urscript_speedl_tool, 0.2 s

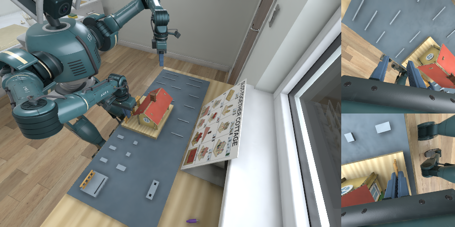R -191 611 501, 5 100 -2, -93 5 37, 3. L -29 448 751, 1 100 -1, 11 -2 -99, 42. Base. Camera 679, 4 76 65, 100 -5 0

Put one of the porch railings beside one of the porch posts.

speedl(in_tool([0.000, -0.011, 0.010, -0.16, 0.02, 0.00]), a=5) # right
rq_move(255) # right
speedl(in_tool([0.000, 0.000, 0.000, 0.00, 0.00, 0.00]), a=5) # left
rq_move(158) # left
set_base([0.000, 0.000, 0.00])
